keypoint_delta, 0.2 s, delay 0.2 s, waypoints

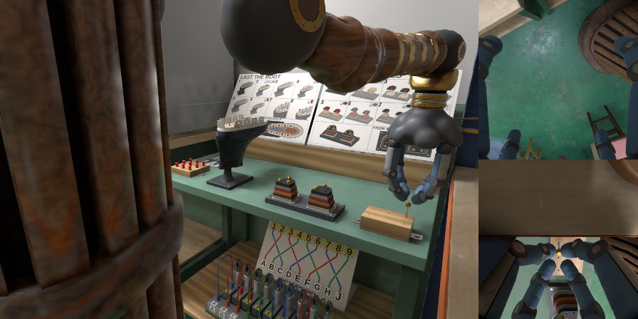R 370 231 563, -1 100 0, -99 -1 -14, 17, tips 0 -18 179, 18 0 179, 0 19 179, -18 0 179. L -451 44 813, 0 100 0, 95 0 -30, 195, tips 0 110 179, 110 0 179, 0 -110 179, -110 0 179. Base. Camera 321, 0 27 96, 100 0 0

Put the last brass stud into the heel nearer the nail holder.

R498501500509500500500501499i500500500m500500500r499500499 L500500500499501500499500500t500500500i500500500m500500500 B500500500
